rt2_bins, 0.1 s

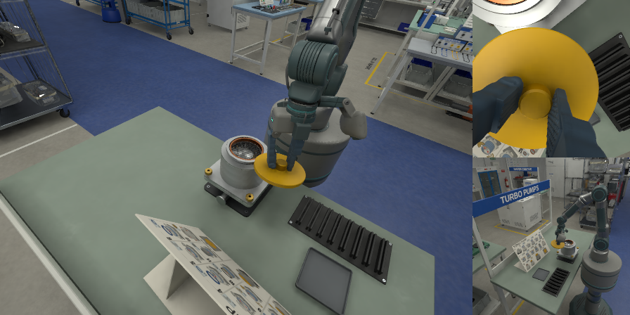R 388 148 254, 8 13 -99, -76 65 2, 31. Base. Camera 783 331 647, -53 -49 -69, -74 67 10

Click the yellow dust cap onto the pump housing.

0 119 113 128 127 132 121 254 128 128 128
